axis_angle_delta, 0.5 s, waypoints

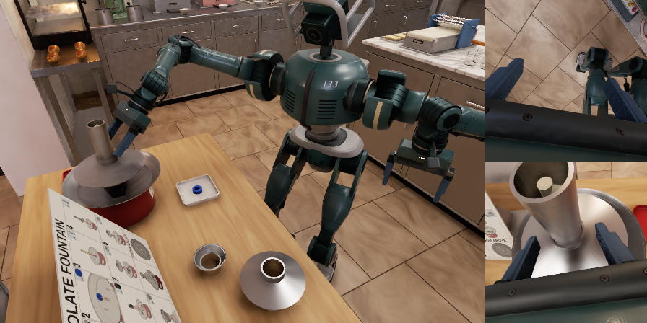R 625 -358 222, 74 -18 -65, -24 -97 0, 76. L 279 359 151, 0 0 -100, 0 -100 0, 110. Base. Camera 1003 349 668, -66 -47 -58, -56 83 -2

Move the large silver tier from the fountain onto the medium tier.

right position: 2.2 -0.5 -1.8; rotation: -0.41 -0.89 0.20 0.1
left position: 0.0 0.0 0.0
